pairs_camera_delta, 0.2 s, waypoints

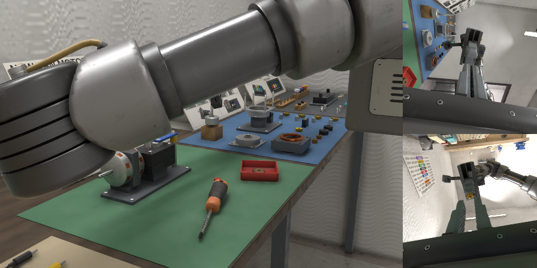R -30 -129 891, -46 24 -86, 88 24 -41, 18. L -56 -114 843, 46 -24 85, 10 -94 -32, 2. Base. Camera 345, -1 -96 -26

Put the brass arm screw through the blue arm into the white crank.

R: position x=-12 y=+8 z=-24 grip=-5 | L: position x=-1 y=+1 z=+0 rotation rx=-0.2 ry=+0.0 rz=+0.0 grip=-2 | base forward=+0 left=+0 turn_left=+0.0
